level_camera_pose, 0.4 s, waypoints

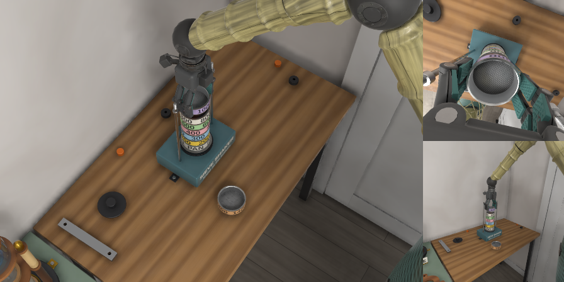R -41 1178 841, 0 100 0, 58 -1 82, 78. Camera 1458, 0 86 52, 100 0 0
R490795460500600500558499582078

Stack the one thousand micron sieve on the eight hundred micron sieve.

R490797460500600501558499581068
